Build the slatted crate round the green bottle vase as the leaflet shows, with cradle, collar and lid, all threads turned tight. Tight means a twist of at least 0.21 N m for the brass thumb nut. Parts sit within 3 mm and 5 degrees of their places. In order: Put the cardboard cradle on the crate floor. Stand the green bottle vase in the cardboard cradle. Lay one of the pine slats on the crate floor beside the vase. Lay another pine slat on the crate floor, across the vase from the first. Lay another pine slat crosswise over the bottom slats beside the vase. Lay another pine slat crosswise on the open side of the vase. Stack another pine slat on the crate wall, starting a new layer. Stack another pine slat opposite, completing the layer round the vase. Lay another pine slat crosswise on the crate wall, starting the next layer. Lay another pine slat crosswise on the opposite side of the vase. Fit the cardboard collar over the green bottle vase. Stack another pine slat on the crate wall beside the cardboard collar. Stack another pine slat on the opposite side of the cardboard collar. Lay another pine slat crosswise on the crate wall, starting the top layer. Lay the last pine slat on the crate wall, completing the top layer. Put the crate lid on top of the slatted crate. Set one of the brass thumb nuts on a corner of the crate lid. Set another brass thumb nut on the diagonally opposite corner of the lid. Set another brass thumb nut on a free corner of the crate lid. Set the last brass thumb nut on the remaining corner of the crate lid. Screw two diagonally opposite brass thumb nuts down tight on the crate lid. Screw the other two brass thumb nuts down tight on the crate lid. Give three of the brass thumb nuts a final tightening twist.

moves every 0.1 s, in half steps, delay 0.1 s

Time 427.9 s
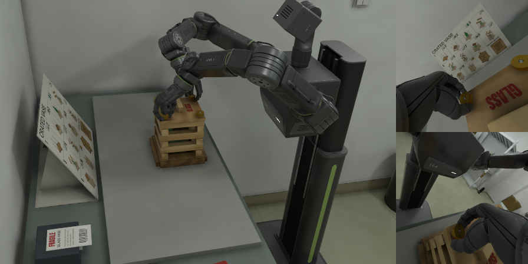C532 R505685605500600499574499433032t512517605i520561605m506562606r492533555l482532550e514646687 L484685567500600500592500538018t515476604i519443605m504448604r491464547l482465543e555617522

L498498501500518500500t496475490m501504498r500499500
L498498501500530500500
L498498501500530500500
Lt495475490i500513496
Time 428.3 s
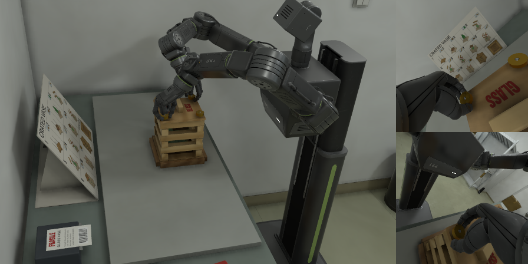C532 R505685605500600499574499433032t512517605i520561605m506562606r492533555l482532550e514646687 L484685567500600500596500529018t515477604i519443605m505448603r491464547l482465543e556618519

hold
hold
hold
hold
L499498503501518502500t494475490m500504499
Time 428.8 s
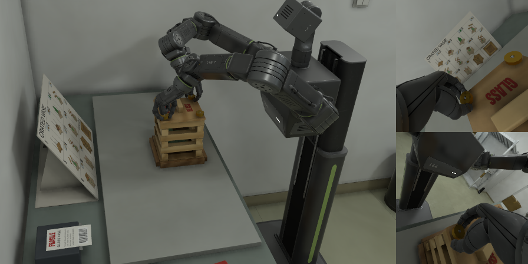C532 R505685605500600499574499433032t512517605i520561605m506562606r492533555l482532550e514646687 L484685567500600500597500525018t515477604i520443605m505448603r491464547l482465543e556619518

L498498504501530502500
L499498503501530502500
hold
L499498503500512500500
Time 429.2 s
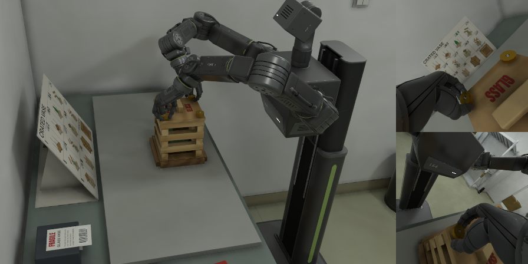C532 R505685604500600499574499433032t512517605i520561605m506562606r492533555l482532550e514646687 L484685567500600500599500514018t515477604i520443605m505449604r491464547l482465543e557621515

hold
hold
Lt499477491i498517495m500506498
L502498503500500500500t506481493i498518494m500506498
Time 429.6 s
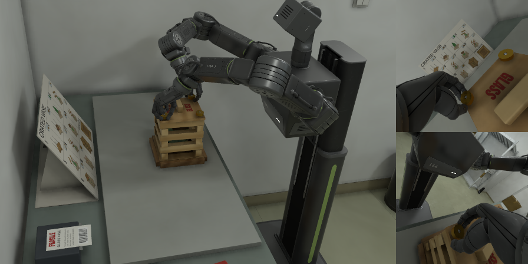C532 R505685604500600499574499433032t512517605i520561605m506562606r492533555l482532550e514646687 L484685566500600500599500511005t503465600i520444605m505451603r491464547l482465543e557621514

Lt511487495i498514496m500507497
Lm500507497
Lt511487495i498514496m499507497
Lt511486495m499507497
